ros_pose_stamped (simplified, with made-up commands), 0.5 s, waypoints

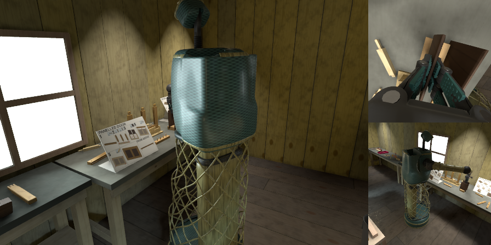R 884 -306 181, 0 0 -100, -93 -38 0, 6. Base. Camera -1017 830 738, 79 -53 -29, -57 -82 -4
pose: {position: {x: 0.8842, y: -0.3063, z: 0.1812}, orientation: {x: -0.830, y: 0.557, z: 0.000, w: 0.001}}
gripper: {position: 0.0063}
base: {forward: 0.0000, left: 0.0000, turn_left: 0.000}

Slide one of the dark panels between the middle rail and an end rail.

pose: {position: {x: 0.8435, y: -0.1866, z: 0.3368}, orientation: {x: -0.830, y: 0.557, z: 0.000, w: 0.001}}
gripper: {position: 0.0000}
base: {forward: 0.0001, left: 0.0000, turn_left: 0.000}
